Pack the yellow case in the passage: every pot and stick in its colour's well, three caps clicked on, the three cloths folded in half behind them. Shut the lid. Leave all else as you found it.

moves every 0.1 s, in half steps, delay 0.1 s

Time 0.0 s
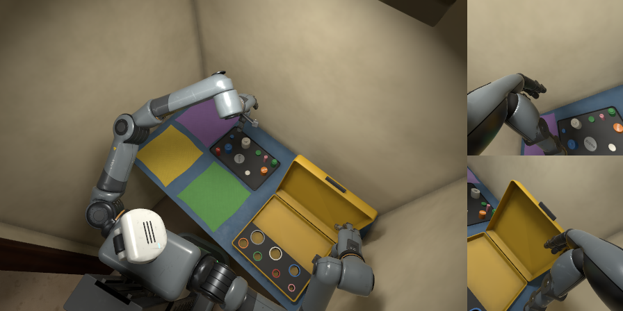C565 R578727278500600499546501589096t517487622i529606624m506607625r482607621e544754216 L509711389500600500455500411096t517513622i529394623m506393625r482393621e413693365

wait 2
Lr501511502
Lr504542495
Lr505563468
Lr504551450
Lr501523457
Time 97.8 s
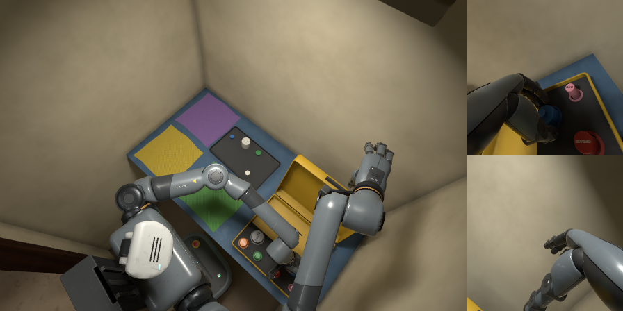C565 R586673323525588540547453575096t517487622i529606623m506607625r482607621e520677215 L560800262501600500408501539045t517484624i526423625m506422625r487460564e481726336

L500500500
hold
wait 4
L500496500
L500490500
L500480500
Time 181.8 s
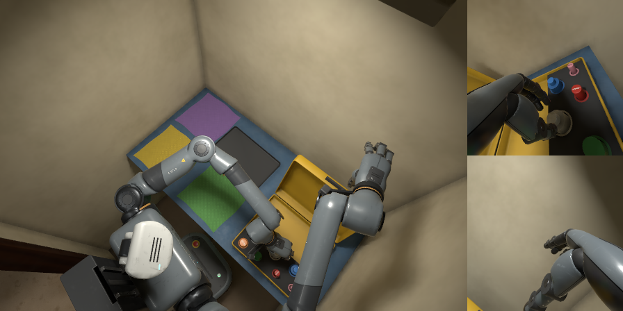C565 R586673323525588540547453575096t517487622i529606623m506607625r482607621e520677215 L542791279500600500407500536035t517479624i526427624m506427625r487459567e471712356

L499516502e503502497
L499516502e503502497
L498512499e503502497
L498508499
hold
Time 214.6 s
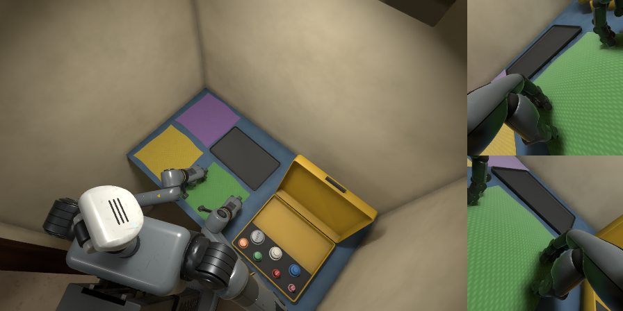C565 R493809328500600500560500580041t516517624i525568625m506582625r487540567e525748232 L456810362500600501423501436036t516483624i525440625m506421625r487459566e352759315

Rt501510498i500496499m500496499r500500497 Li499506500
Rt501512498i500495499m500495499 Li499507500
Rm500495499r500500497 Li499508499
Ri500498500m500495500r500500497 Lt500496499i500505498m500501499
Rt500505500i500498500r500500497 Lt500491499i500505498m500504499r500500499
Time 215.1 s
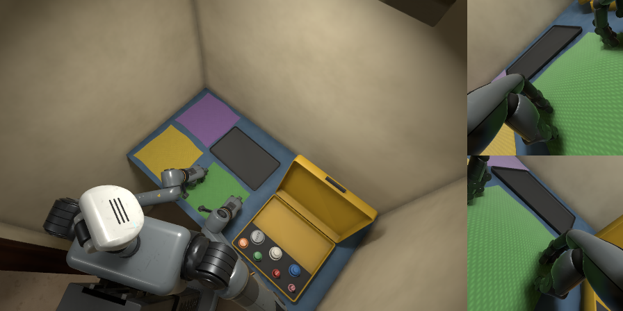C565 R493810328500600500560500580028t517527622i525563624m506579624r487540563e525748232 L456810362501600500423501436031t517483624i524448625m506422625r487459566e353759315

Rt500504500m500495500r500500497 Lt501487498i500503498m500506499r500500497
Rt500504500i500498500r500500497 Lt501487498i500501499m500506499
Rt500505499i500497499m500494499 Lt501487498i500501500m500505499r500500497
Rr500501497 Lt501490499m500504500r500500497
Rt500504499i500498500m500495500 Li500499500m500503500
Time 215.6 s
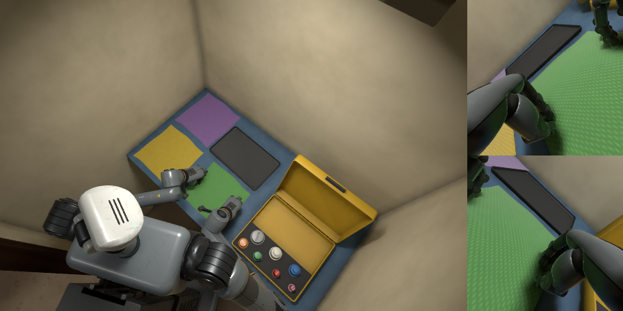C565 R493810328500600500559499580020t517531622i525560623m506575624r487540559e525748232 L455810362500600500423500436014t517474623i523457622m506429623r487459563e352759315

Ri500498500 Lt501492499i500501500m500503500r500500497
Rt500504499r500501499 Lt501492499m500503500
Ri500498500m500497500 Lr500499497
Rt500503500r500501499 Lm500502500
Ri500498500 Lt501492498m500503500r500499498
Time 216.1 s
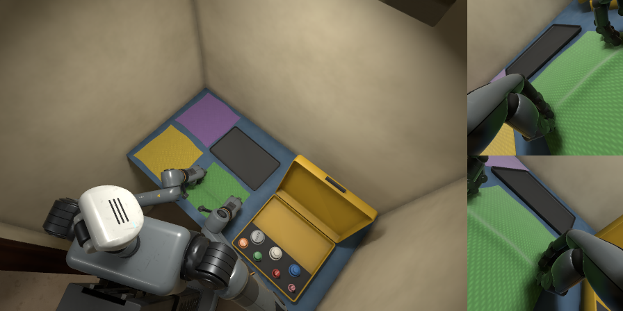C565 R493810328501600500560499580014t517534621i524558623m506572624r487542557e525748232 L455810362500600500423500436008t517470623i523457622m506433624r487459558e352759315

Rt500503500m500497500 Lr500499498
Rt501509498i500495499m500494499r500500501 Lt501487497i500503499m500504499r500499500
Rt502519493i499490497m500489497r500500502 Lt502477492i499508496m500509496
Rt503526489i499486495m500485495r500500501 Lt504471488i499513494m500512495
Ri499486494m500488495 Lt504473488m500510496
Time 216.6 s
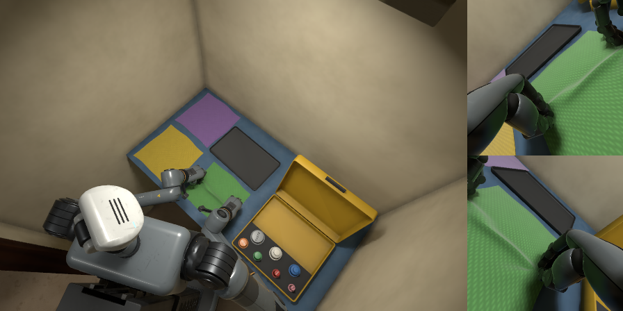C565 R493810328500600501560499580000t518543620i524555623m506564622r486542557e525748232 L455810362500600500423500436000t516464622i523456622m506441621r486457557e352759315

Rt503519491i499485494m500491497r500500499 Lt505474488r500500499
Rt503519491i499484494m500492497
Rt503520490i499484494m500491497 Lt506475489m500503500
Rt503521489i499484493m500491496
Rt504522489i499484493m500490496 Lm500504499
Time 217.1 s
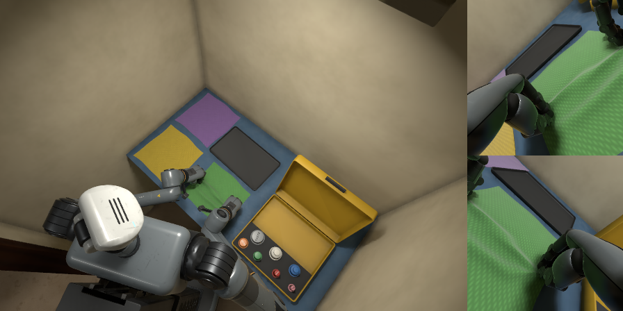C565 R493810328500600500560500580000t516546619i524551623m506559622r486542557e525748232 L455810362500600500423501436000t514460621i523454623m506446620r486457557e352759315

Lt506475488m500505498
Ri499484493 Li499515492
Ri499483493m500490496
Rt505521490
hold
Rt505523489i499483492m500490495
Ri499482492
Rm500489495
Rt505523488
